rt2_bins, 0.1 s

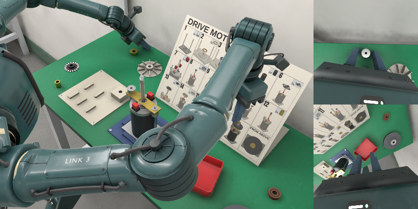R 559 -240 1046, -1 0 -100, 2 -100 0, 26. L 606 385 819, 58 6 -81, 15 -99 3, 42. Base. Camera 186 -603 1587, 30 62 -73, 90 -43 0

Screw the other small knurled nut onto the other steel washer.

0 128 128 128 128 128 128 195 128 128 128 128 128 128 251 128 128 128
